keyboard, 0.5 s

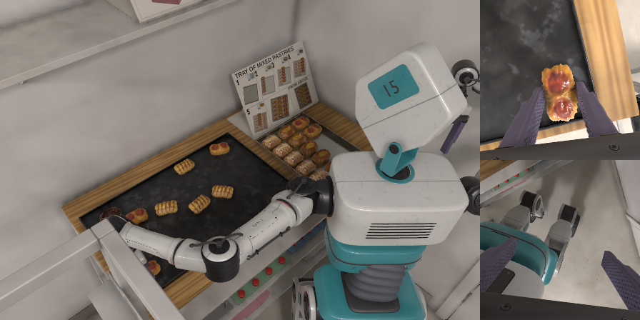R 585 868 896, -13 98 -15, 98 15 16, 128. L -287 1120 615, 14 99 9, 56 0 -83, 47. Base. Camera 1183, 0 72 70, 100 0 0

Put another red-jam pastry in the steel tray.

L> d77 r26 w76 q1 x1
